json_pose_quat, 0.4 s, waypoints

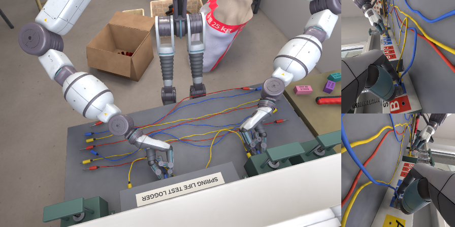R 709 -131 52, 87 16 -46, -17 99 1, 0, tips 21 45 153, 25 72 156, 9 56 78. L 645 240 53, 86 15 -48, -20 98 -6, 0, tips 21 -44 153, 24 -71 155, 9 -56 78. Camera 966 -82 828, -57 -1 -82, 6 100 -6
{"right": {"position": [0.709, -0.131, 0.052], "rotation": [0.518, -0.070, 0.851, 0.050], "gripper": 0.000, "thumb": [0.021, 0.045, 0.153], "index": [0.025, 0.072, 0.156], "middle": [0.009, 0.056, 0.078]}, "left": {"position": [0.645, 0.240, 0.053], "rotation": [0.509, -0.102, 0.854, 0.026], "gripper": 0.000, "thumb": [0.021, -0.044, 0.153], "index": [0.024, -0.071, 0.155], "middle": [0.009, -0.056, 0.078]}}

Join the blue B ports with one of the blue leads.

{"right": {"position": [0.705, -0.135, 0.058], "rotation": [0.518, -0.069, 0.851, 0.049], "thumb": [0.021, 0.044, 0.153], "index": [0.025, 0.074, 0.156]}, "left": {"position": [0.641, 0.241, 0.058], "rotation": [0.510, -0.103, 0.853, 0.027], "gripper": 0.001, "thumb": [0.021, -0.043, 0.153], "index": [0.024, -0.073, 0.155]}}
